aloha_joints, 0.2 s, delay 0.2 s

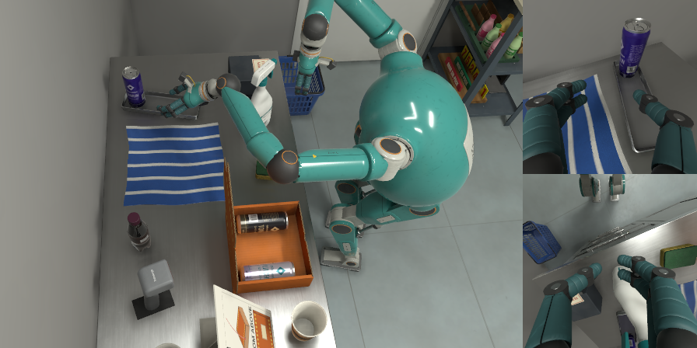R joints 151 42 -76 96 126 -97 1, 370 36 176, 0 0 -100, 0 100 0, 22, tips 0 -20 145, 12 19 146, -12 19 146. L joints 123 62 -80 85 -123 60 -33, 768 174 126, 82 -1 -57, -6 -100 -7, 66, tips 0 42 145, 12 -41 147, -12 -41 147. Torso joints 367. Base. Camera 343 1092 1307, 6 -53 -85, -97 -22 7
[2.154, 1.080, -1.398, 1.483, -2.152, 1.046, -0.576, 0.53, 0.000, 0.042, 0.145, 0.012, -0.041, 0.147, -0.012, -0.041, 0.147, 2.632, 0.738, -1.321, 1.684, 2.202, -1.689, 0.011, 0.17, 0.000, -0.020, 0.145, 0.012, 0.019, 0.146, -0.012, 0.019, 0.146, 0.367, 0.000, 0.000, 0.000]

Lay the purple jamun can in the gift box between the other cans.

[2.010, 0.916, -1.383, 1.253, -2.507, 0.685, -0.400, 0.53, 0.000, 0.042, 0.145, 0.012, -0.041, 0.147, -0.012, -0.042, 0.147, 2.628, 0.738, -1.322, 1.687, 2.200, -1.685, 0.012, 0.17, 0.000, -0.020, 0.145, 0.012, 0.019, 0.146, -0.012, 0.019, 0.146, 0.368, 0.000, 0.000, 0.000]
